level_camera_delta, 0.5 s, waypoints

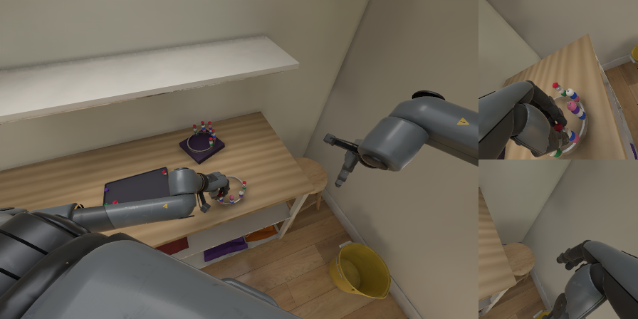R 306 426 310, 0 100 0, 61 0 79, 96, tips 17 -13 122, 29 106 123, 6 107 125, -18 107 121. L -73 636 337, 0 100 0, -71 0 -71, 6, tips 16 -35 124, 24 -57 124, 6 -56 124, -14 -43 56. Camera 1500, 0 78 63, 100 0 0

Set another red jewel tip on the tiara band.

R501501501500500500500 L498505503499585500494t502488497i500506498m500503499r500500500
